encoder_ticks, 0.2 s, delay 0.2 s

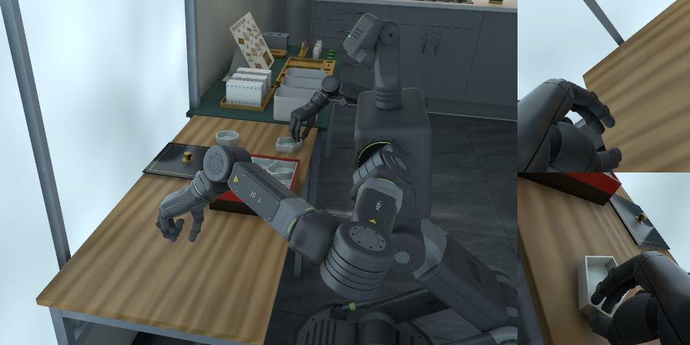R joints 139 123 -123 106 113 -71 -62, 319 -480 27, 15 14 -98, 69 69 21, 8, tips 15 36 124, 23 59 125, 6 57 125, -10 40 66, -21 39 60. L joints 138 84 -114 120 78 -70 38, 465 372 167, 0 0 -100, -100 0 0, 23, tips 16 -28 125, 24 -66 125, 6 -66 125, -10 -41 66, -21 -39 59. Torso joints 171. Base. Camera 146 1173 797, 17 -86 -49, -98 -21 2
3632,3452,654,3253,3334,1240,1338,8,15,36,124,23,59,125,6,57,125,-10,40,66,-21,39,60,3616,3004,755,3412,2936,1254,2480,23,16,-28,125,24,-66,125,6,-66,125,-10,-41,66,-21,-39,59,171,0,0,2048

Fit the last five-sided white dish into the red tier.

3632,3453,648,3251,3333,1244,1333,0,15,40,124,23,52,125,6,53,125,-10,39,66,-21,39,60,3616,3004,755,3412,2936,1254,2480,23,16,-28,125,24,-66,125,6,-65,125,-10,-41,66,-21,-39,59,171,0,0,2048
